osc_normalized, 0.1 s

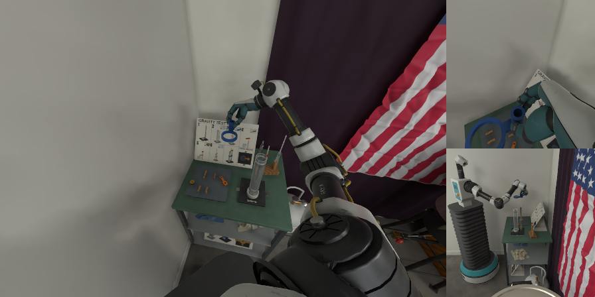R 524 -396 432, 0 58 -82, 100 0 0, 21, tips 14 29 124, 23 65 125, 6 65 126, -10 42 56, -22 42 51. Base. Head -33 42. Camera 69 -46 799, 62 -41 -67, -55 -84 0

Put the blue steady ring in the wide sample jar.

[-0.011, -0.012, 0.000, 0.005, -0.005, 0.000, 0.87, 0.000, 0.000, 0.000, 0.000, 0.000, 0.000, 0.000, 0.000, 0.000, 0.000, 0.000, 0.000, 0.000, 0.000, 0.000, -0.037, -0.050, -0.065, 0.000, 0.000]
